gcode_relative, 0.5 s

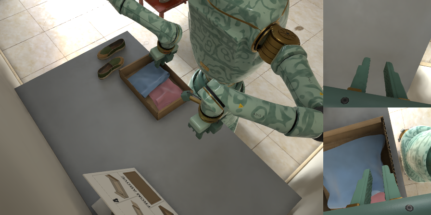R 344 -98 69, 3 -22 -97, -100 -1 -3, 19. L 461 292 174, -1 0 -100, -100 0 1, 25. Base. Camera 801 499 926, -33 -41 -85, -80 60 2

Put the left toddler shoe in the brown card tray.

T1 G91 G1 X2.0 Y3.4 Z21.6
